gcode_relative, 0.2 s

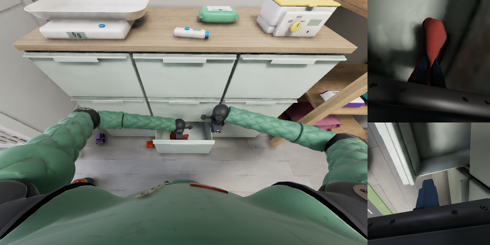R 546 -196 322, 4 0 -100, 100 -1 4, 0. L 593 32 135, 10 0 -100, -100 1 -10, 8. Base. Head 0 56. Camera 141 5 1042, 54 -1 -84, 0 -100 1

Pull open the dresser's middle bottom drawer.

T2 G91 G1 X4.1 Y-2.4 Z-0.8 A0.0 B-1.7 C-0.4 S6.8
